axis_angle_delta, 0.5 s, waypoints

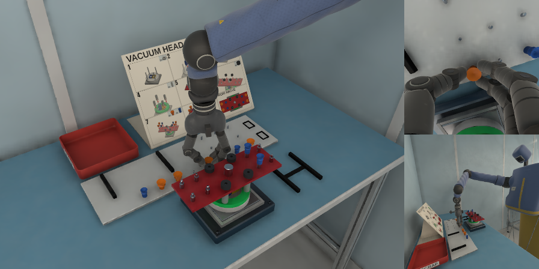R 788 -106 39, -2 -5 -100, -29 -96 5, 14, tips 0 -18 176, 15 18 177, -15 18 178. Base. Camera 101 261 755, 70 -35 -63, -45 -89 0

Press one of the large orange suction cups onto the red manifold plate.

position: -2.5 -2.0 9.2; rotation: 0.02 -0.01 -1.00 4.6; gripper: 0.0; thumb: 0.0 0.6 -0.2; index: 0.0 -0.5 -0.2; middle: 0.0 -0.5 -0.2
base: 0.0 0.0 0.0
